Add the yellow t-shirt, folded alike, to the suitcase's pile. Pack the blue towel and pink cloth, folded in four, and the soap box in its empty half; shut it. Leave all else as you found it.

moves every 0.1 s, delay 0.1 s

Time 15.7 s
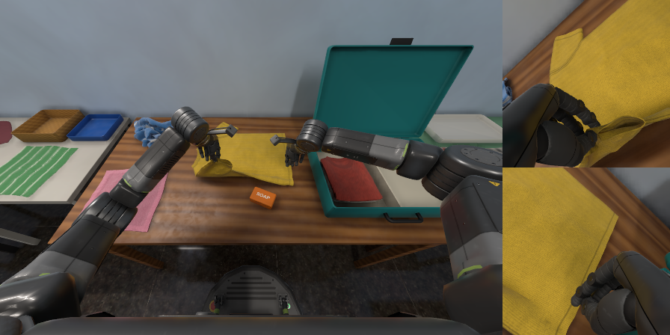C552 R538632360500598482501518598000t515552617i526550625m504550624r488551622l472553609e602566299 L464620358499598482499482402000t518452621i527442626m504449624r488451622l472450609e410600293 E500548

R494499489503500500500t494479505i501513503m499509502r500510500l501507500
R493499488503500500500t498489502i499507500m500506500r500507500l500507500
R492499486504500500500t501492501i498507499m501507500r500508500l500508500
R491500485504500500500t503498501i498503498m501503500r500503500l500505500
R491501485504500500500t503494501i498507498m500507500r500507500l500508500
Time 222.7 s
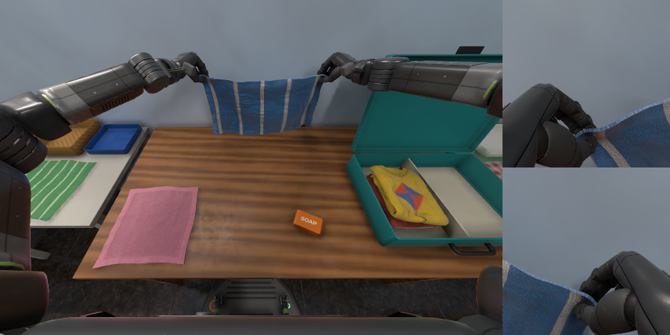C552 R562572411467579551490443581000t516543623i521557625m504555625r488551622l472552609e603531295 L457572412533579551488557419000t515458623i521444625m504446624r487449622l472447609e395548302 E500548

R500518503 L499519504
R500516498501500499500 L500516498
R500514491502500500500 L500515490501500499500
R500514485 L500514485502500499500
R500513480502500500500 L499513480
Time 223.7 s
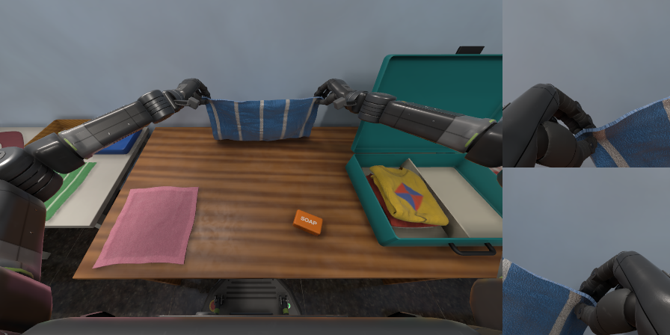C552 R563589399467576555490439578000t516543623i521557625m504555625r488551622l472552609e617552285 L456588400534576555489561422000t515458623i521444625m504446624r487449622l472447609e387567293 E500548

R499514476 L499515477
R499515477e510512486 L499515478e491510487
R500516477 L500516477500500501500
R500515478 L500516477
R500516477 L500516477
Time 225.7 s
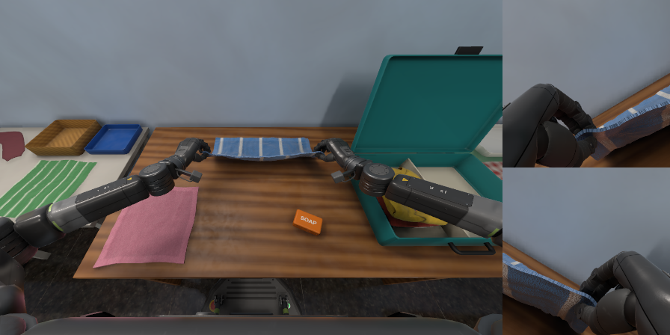C552 R562619361471580553489442581000t516543623i521557625m504555625r488551622l472552609e629570260 L456619362529580552488558419000t515458623i521444625m504446624r487449622l472447609e375585269 E500548

R499512484498500499500e502498495 L500512485498500501500
R500511486498500499500 L500512485498500501500
R500510486498500499500 L500511485498500501500
R499512486497501499500 L500511486498499501500
R499511486 L499510487498499501500
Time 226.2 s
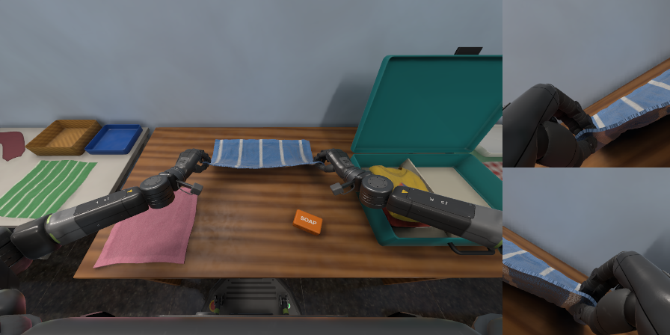C552 R562626353473582550489446583000t516543623i521557625m504555625r488551622l472552609e630570257 L456626354528582550487554417000t515458623i521444625m504446624r487449622l472447609e375587266 E500548

R499509487498500499500r500499500 L500510488497500501500
R500509488498500499500 L500509488497500501500
R500508490497500499500 L500509489
R500508490 L500508489498499501500r500501500
R500507490498500499500 L500507490
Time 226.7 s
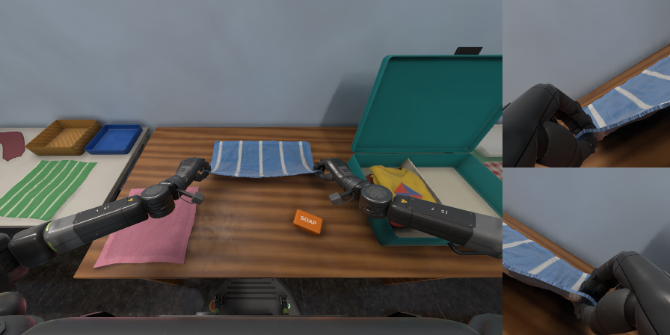C552 R562630347474585547489449585000t516542623i521557625m504555625r488550622l472552609e630570256 L456630348526584547487551415000t515458623i521444625m504446624r487449622l472447609e374588264 E500548

R500507490498501499500 L500507491498500501500
R500507491498501499500 L499507491498500501500
R499506492498500499500 L499506492498500501500e499498500
R499506493498500499500t501512495 L500506493
R500505494 L500505494499500501500
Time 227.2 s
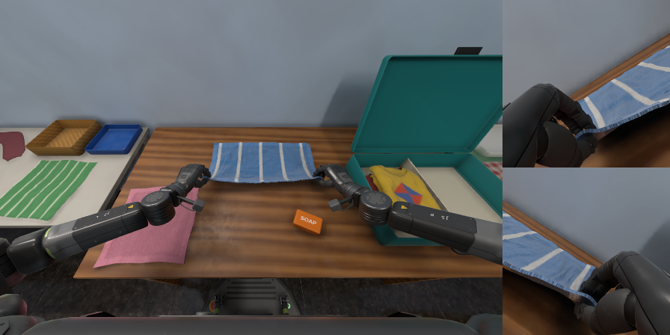C552 R562634343476586544488452587000t516542623i521557625m504555625r488550622l472552609e631571255 L456634344525586545487548414000t515458623i521444625m504446624r487450622l472447609e374588263 E500548

R500504494 L500505494498500501500
R500502496499500500500
hold
hold
hold
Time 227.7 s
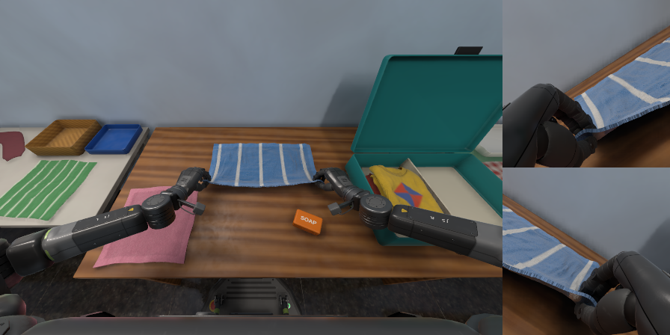C552 R562635342476587543489453588000t516542623i521557625m504555625r488550622l472552609e631571254 L456635343524587543486547413000t515459623i521444625m504446624r487450622l472447609e374588262 E500548

hold
hold
R499499501 L500499501
hold
L500500501
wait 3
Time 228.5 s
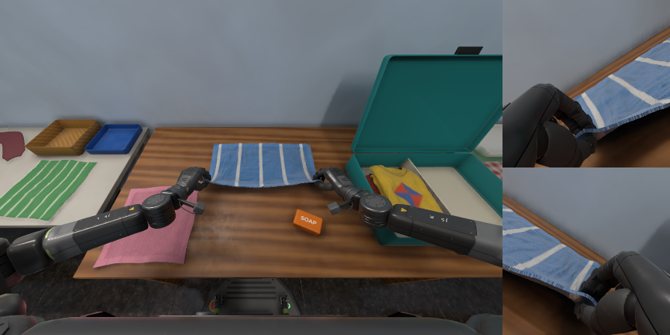C552 R562635342476587543489453588000t516542623i521557625m504555625r488550622l472552609e631571254 L456635343524587543486547413000t515459623i521444625m504446624r487450622l472447609e374588263 E500548

R500497502 L500496501
R500494504499500499500 L500494503499500500500
R501491506498500499500 L500491505498500500500
R501491506497500499500 L501491506497500500500
R501490507497500500500 L501490507497500500500
R501489507497500500500 L501490508497500500500
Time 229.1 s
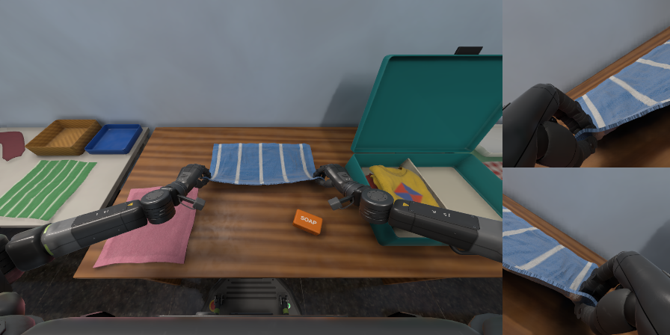C552 R562632344477588541488456589000t516542623i521557625m504555625r488550622l472552609e631569256 L456632345524588541486545411000t515459623i521444625m504446624r487450622l472447609e374586265 E500548

R501488508497500499500 L501489509497499501500
R501488509496500499500 L501488510496500501500
R501488511496500499500 L501488510496500501500
R501488512496500500500 L500487511496500500500
R500488512496500500500 L500488512495500500500
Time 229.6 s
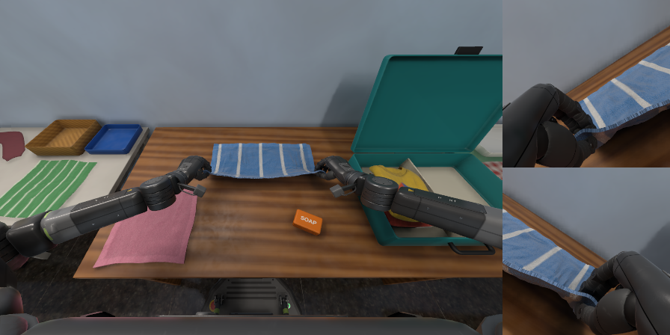C552 R563627348478591536488461591000t516542623i521557625m504555625r488550622l472552609e630566259 L457627349523591535486539409000t515459623i521444625m504446624r487450622l472447609e375583270 E500548

R500488513495500499500 L500488513495500501500
R500488514495500499500e497488514 L500488515495500501500
R499488515495500499500 L500488515495500501500
R500488517495500499500 L499488517495500501500
R500488518494500499500 L500488518494500501500e506488517
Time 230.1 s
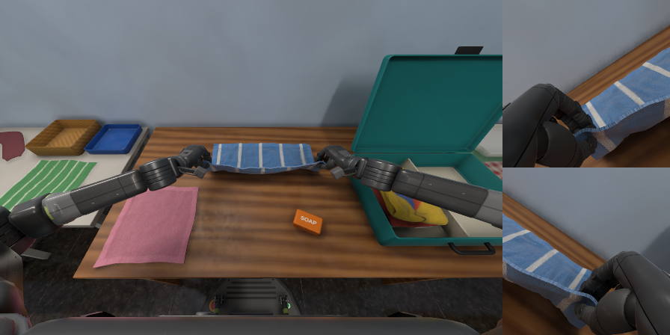C552 R563622356479594527487470594000t516542623i521557625m504554625r488550622l472552609e629561265 L457621357521594527486530406000t515459623i521444625m504446624r487450622l472447609e377579277 E500548

R500488519494500499500 L500488519494500501500e507487518
R500488519494500499500 L500488519494500501500
R499489520494500499500 L500490520494500501500
R499490521494500499500 L500490521494500500500
R499492521494501499500 L499492521494500501500
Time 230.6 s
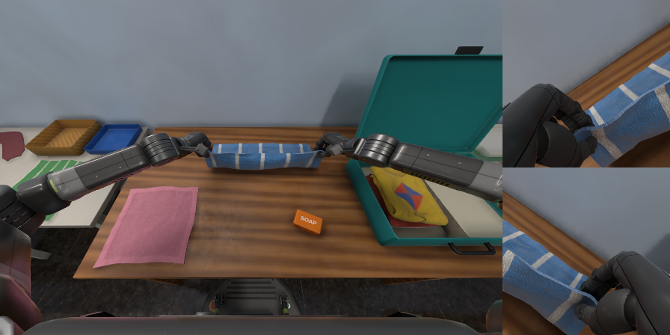C552 R563617364480596518487479597000t516542623i521557625m504554625r488550622l472552609e625556274 L457617365520596518485521403000t515459623i521445625m504446624r487450622l472447609e381574285 E500548

R500494521494501499500 L499494520494500501500
R500497520494500499500 L500497520494500501500
R500499520494500499500 L500500521494499501500
R500503520494500499500 L500503520494499501500
R499506520494500499500 L500506520494500501500
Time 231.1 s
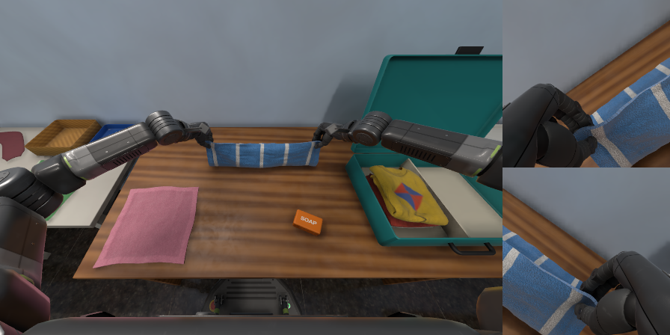C552 R563616374482598508487490599000t516542623i521557625m504554625r488550622l472552609e618554284 L457616375519598507485510402000t515459623i521445625m504446624r487450622l472447609e388572293 E500548

R499508520494500499500 L499508520495500501500
R499509519494500499500 L500510520495500501500
R500511518495500499500e481502520 L500511518495500501500e518498515
R500511517495500499500 L500511517495500501500
R500511517496500499500 L499511516496500501500
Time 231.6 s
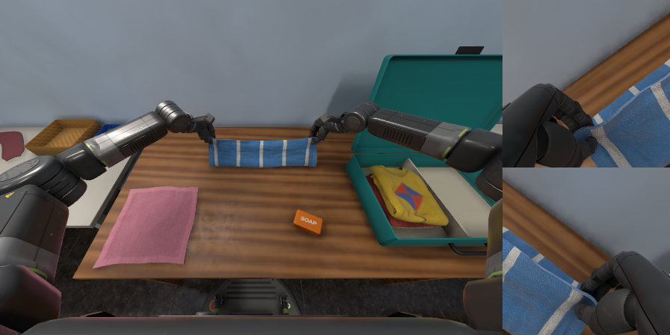C552 R563621383483598498487500599000t516542623i521556625m504554625r488550622l472552609e610555293 L458621384517599498485500401000t515459623i521445625m504446624r487450622l472447609e396571300 E500548

R500511515496500499500 L499511515496500500500
R500511514496500499500 L499512513496500500500
R500511512496501500500 L500511512496500501500
R499512511497501500500 L500512511497500501500
R500513510498500499500 L500512511498499501500
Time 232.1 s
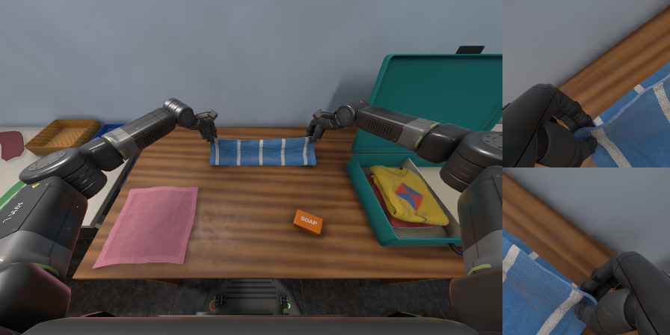C552 R563627390483598491487507599000t516542623i521556625m504554625r488550622l472552609e601559300 L458627391516598490485493401000t515459623i521445625m504446624r487450622l472447609e405573305 E500548

R500513510498500499500 L500513510498499500500
R499511509498500499500 L500512509498500500500
R499511508498500499500 L500512508498500500500
R500511507498500500500 L499511507498500501500
R500511506 L500511506
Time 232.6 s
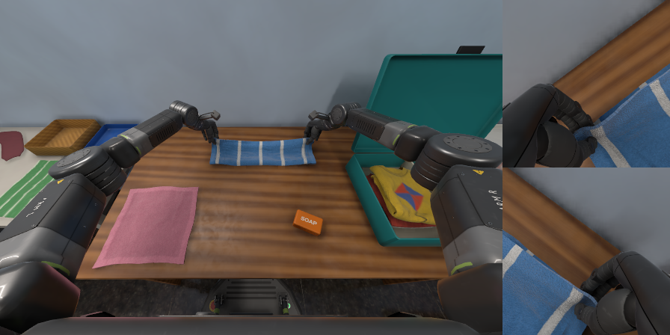C552 R563634395484598486487512598000t516542623i521556625m504554625r488550622l472552609e593564304 L458634396516598486485488402000t515459623i521445625m504446624r487450622l472447609e414575308 E500548

R500510505499500500500 L500510505499500500500
R500508504499500499500 L500509504499500500500
R500507503 L499507503
R499504502
hold
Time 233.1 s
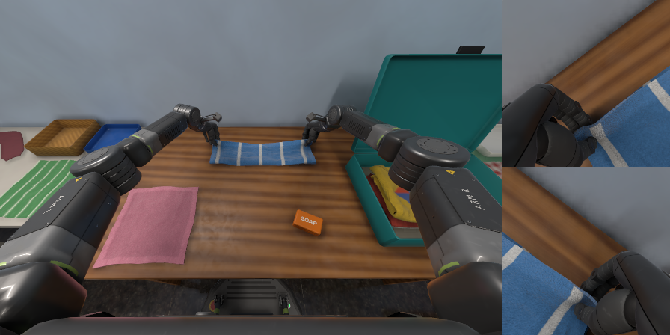C552 R563639398485598484487514598000t516542623i521556625m504554625r488550622l472552609e586568306 L457639399515598484485487402000t515459623i521445625m504446624r487450622l472447609e419576309 E500548

R499498499500500500500 L500499499
R500498498
hold
hold
hold
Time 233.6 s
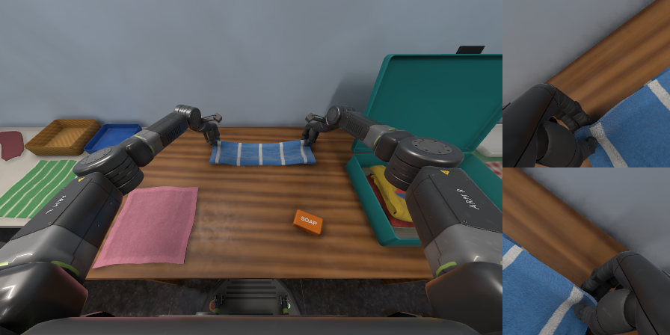C552 R563639398485598484487514598000t516542623i521556625m504554625r488550622l472552609e586568307 L458639399515598484485487402000t515459623i521445625m504446624r487450622l472447609e419576309 E500548

hold
R500498497 L500498498
hold
L499498498
R499498498
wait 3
R499499499t501511496r500501500 L500500498t502490497i500507498r500499500
R499500499500500499500t500504499i499496499m501500500r500504500l500504500 L501501499500500501500t501497499i500503499m500499501r500496500l500497500
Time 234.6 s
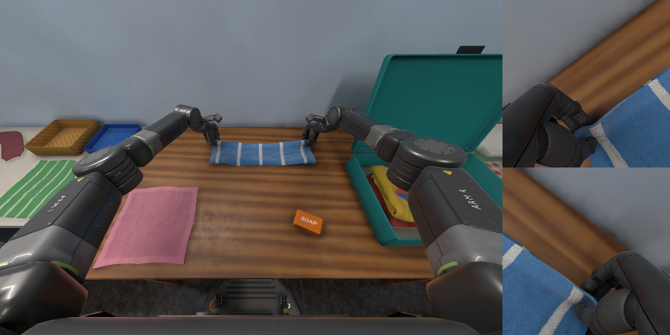C552 R563639397485598484487514598000t516542623i521556625m504554625r488550622l472552609e587568306 L457639399515598485485487402000t515459623i521445625m504446624r487449622l472447609e419576309 E500548

R498501499t499496501i500501500m500504501r500507500l500507500 Lt500504501i500498500m500496501r500492500l501495500
R499501500501500499500t499494501i500502500r500508500l500507500 L501501500t500506501i500496500m500495501r500492500l501494500
R499501500501500499500t499490501i500505500m500507501r500508500l500506500 L500500500501501501500t500509501i500494500m500494500r500493500l500492500
R499500500501499498500t500495500i500502500m500502500r500503500l501503500 L500500500502501502500t500506501i500496501m500497501r500497500l500495500
R499499500502499498500t500494500i500505500m500505500r500505500l501506500 L500499501502500502500t500505500i500496500m500496500r500496500l500494500
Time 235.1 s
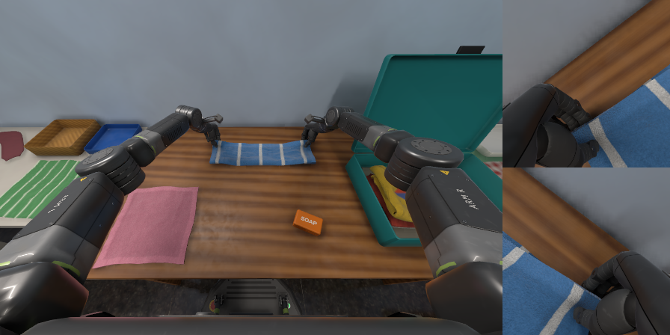C552 R563640398487598485487513598012t515533625i521560625m504561626r488560622l472561609e586568307 L458640399513598485485487402013t515467624i521439625m504439625r487439622l473437609e420576309 E500548

R500499501502500498500t500499500i500501500m500501500r500502500l500503500 L500499501502500502500l500497500
R500499502503500498500t500495500i500505500m500505500r500505500l500505500 L500499502502500502500t500504500i500496500m500496500r500495500l500496500
R499498503503500498500t500498500i500502500m500502500r500502500l500502500 L500499503503500502500i500498500r500497500
R499498504504500498500t500495500i500505500m500505500r500505500l500505500 L500498504504500502500t500504500i500496500m500496500r500496500l500496500
R499498505504500498500t500498500i500502500m500502500r500502500l500502500 L500498505504500502500
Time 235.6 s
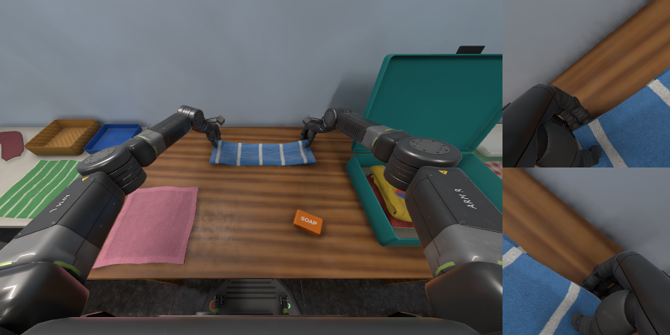C552 R563640400490599489487510599020t515529624i521564625m504565626r487565622l473567609e586568307 L458640401510599489485490402022t515471624i521435625m504435625r487434622l473432609e421576310 E500548

R499498505504500498500t500496500i500503500m500503500r500504500l500504500 L500498505504500502500t500503500i500497500m500497500r500497500l500497500
R499498504504500498500t500498500r500502500l500502500 L501498505504500501500t500503500i500498500m500498500r500498500l500498500
R499497505505500499500t500497500i500503500m500502500r500503500l500503500 L500498505505500501500r500498500l500498500
R499496505505499499500m500502500 L500497505505500501500i500498500m500498500
R500495505505500499500 L500495504505500501500m500499500
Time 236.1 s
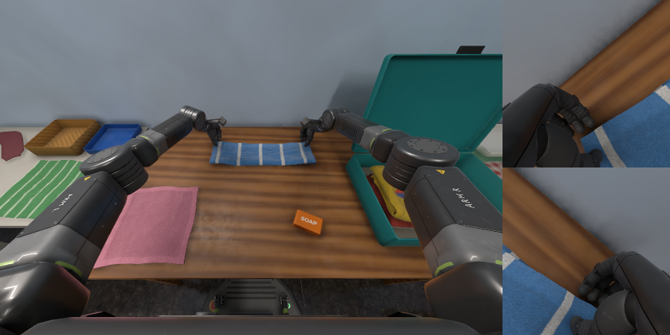C552 R563640403493600497487502599030t515525624i521569625m504569626r487570622l472572609e585569307 L458640404507600497485498401030t514476624i521431625m504431625r487430622l473428609e422576310 E500548

R499494504505500499500t500498500i500501500m500502500r500501500l500501500 L500494504505500501500t501501500m500499500r500499500l500498500
R500492502505500498500i500501500r500501500l500501500e503493500 L500492502505500502500m500499500
R500491500505500498500i500502500m500502500r500502500l500502500 L500491500505500502500t500502500i500499500m500498500r500498500
R500488498504500499500 L500489498504500501500
R499487497503500499500t501498500i500502500r500502500l500502500 L499487497503500501500t500502500i500498500r500498500l500499500e491493499
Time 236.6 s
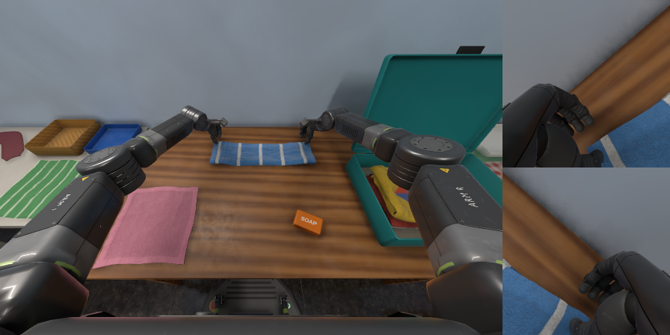C552 R563637405495600504487495599034t514523624i521571625m504572626r487572622l472574609e588566306 L458637406505600504485505401034t515477624i521429625m504428625r487428622l473426609e419576309 E500548

R499484496503500499500i500501500 L500484496503500501500m500499500
R499481495503500498500t500498500i500501500m500502500r500502500l500502500 L500481495503500501500t500502500i500498500m500498500r500498500l500498500
R499478493503500499500i500501500r500501500 L500479494503500501500
R499475492502500499500t500498500i500502500m500502500r500501500l500502500 L500476493502500502500t500502500i500498500m500498500l500498500
R499474491502501499500r500501500 L500473491502500502500r500499500
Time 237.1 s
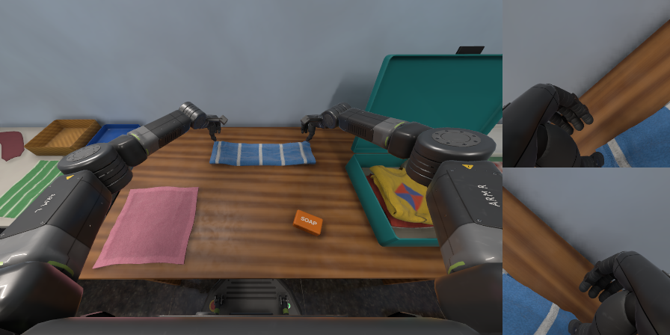C552 R563629404497600509487491599038t515521624i521573625m504574626r487574622l472576609e594559304 L458629405503600509485509402038t515479624i521427625m504426625r487426622l473425609e413572308 E500548

R499475490501500498500e511482494 L500474490
R498482491501498499500e508486496 L499481490501501500500
R495490493500495499500t500499500i500501500m500501500r500501500 L498488491501502500500
R493497494500493499500 L497493491500503500500
R491497495500491500500t500499500r500501500l500501500 L496494490500504500500
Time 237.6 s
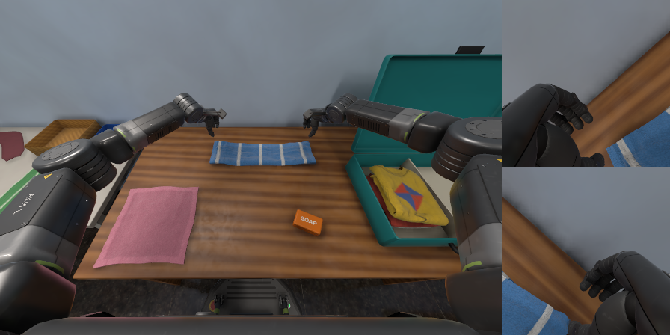C552 R562621400499599510482490598041t515519624i521575625m504575626r487575622l472577609e598553302 L457620401502599511483511402040t515480624i521426625m504425625r487425622l473424610e407569306 E500548

R490497493499490500500t500499500 L496493488500505500500
R489497492499490500500t500499500i500501500m500501500r500501500l500502500 L496493486501505500500
R488497491499489499500t500499500 L496492486501505499500
R488497491500488499500t500498500i500501500m500502500r500501500 L496491485500506499500e485494492
R487497491500486499500r500501500 L495490484500506499500
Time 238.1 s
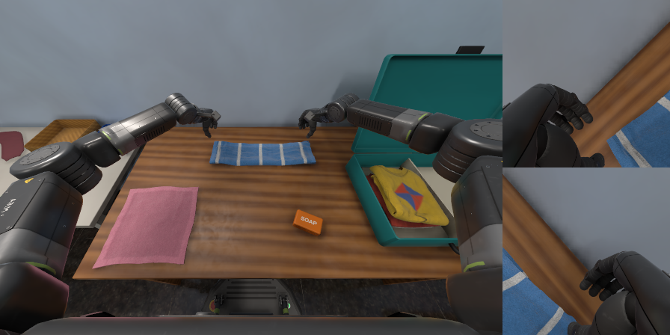C552 R557620397498600509467491594043t515518624i521576625m504576626r487576622l472579609e599554302 L456617395503599512476512404040t515480624i521426625m504425625r487425622l473424610e400568303 E500548

R486497490499485499500i500502500r500502500l500501500 L495489483501507500500
R485498489499485499500 L495490482501507500500
R485497489499485499500t500498500m500501499r500502500l500502500 L495489481500507500500
R484497489499484499500 L494489481500508499500
R484497489499483499500i500501500m500502500l500502500 L494489480501508499500
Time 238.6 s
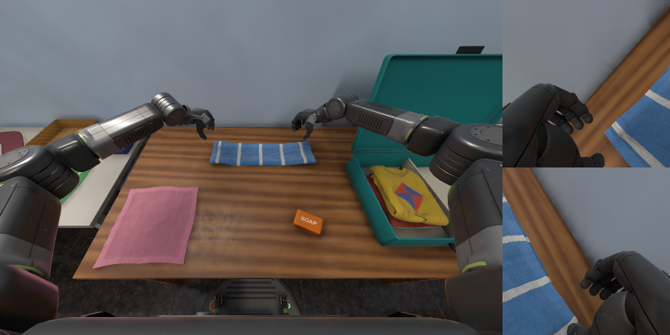C552 R550619393498600507442493581047t515515624i521578625m504578625r487579622l472581609e599557302 L453612387505599512464513408040t515480624i521426625m504425625r487425622l473424610e391565297 E500548

R483497489499483499500r500501500 L494488480501508499500
R483496489499483499500t500498500i500502500m500502500r500502500 L494488480501508500500
R483496488499483499500 L494488480500508500500
R484497488499482499500i500502500l501502500e491502505 L494489480500508500500
R484497489499483499500m500501500 L495488480500508499500
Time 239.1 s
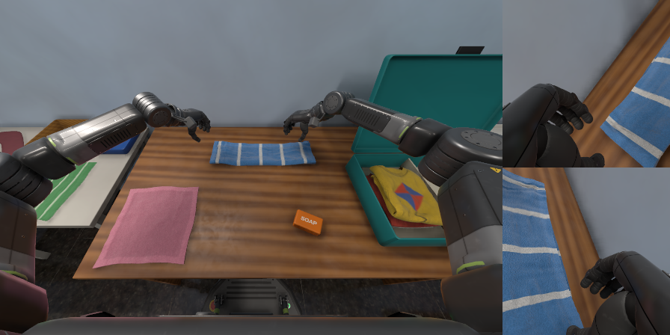C552 R542618388498600505423495564051t514514624i521580625m504580625r487581622l472582609e596560303 L451608378507599512453514413040t515480624i521426625m504425625r487425622l473424610e384563291 E500548

R484497489499483499500t501498500i500502500m500502500r500501500 L495488480501508499500
R483496489499484500500 L495488480501508500500
R485497489499484499500r500502500l500501500 L494489481501507500500
R485497490499485499500t500499500 L495489482500507500500
R486497490499485499500t500499500i500501500m500501500r500502500l500501500 L495490483500507499500
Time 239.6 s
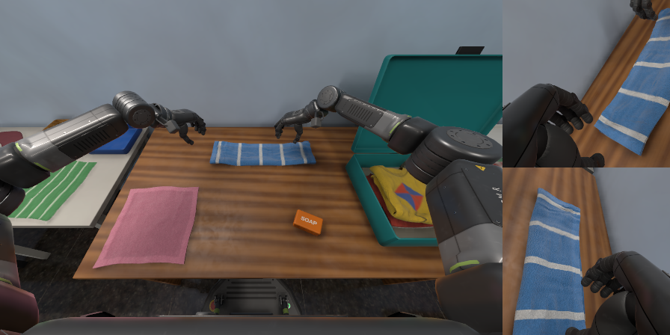C552 R534618383499600502407498538055t515512624i521582625m504582625r487583622l473585609e591561306 L448602368509599513442516420040t515480624i521426625m504425625r487425622l473424610e377562284 E500548

R487497490499486500500 L496490484500507499500
R488497491499487499500t500499500i500502500m500501500l500501500 L496491484501506500500
R489497492499488499500t500499500 L497492485501505500500e492494489
R490497492500489499500t500499500m500501500r500501500l500501500 L497492486500505500500
R491498493500490500500t500499500 L497492488500505500500
